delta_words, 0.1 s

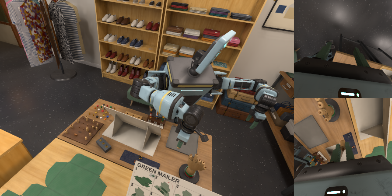R 232 615 445, -3 100 2, -50 0 -87, 16. L 809 689 706, 0 100 -1, -22 -1 -97, 71. Base. Camera 1703, 6 60 80, 100 -10 0

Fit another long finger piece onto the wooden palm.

R left 1 away 1 tipaway 0 close 16 L left 1 up 1 tipaway 0 B500522532
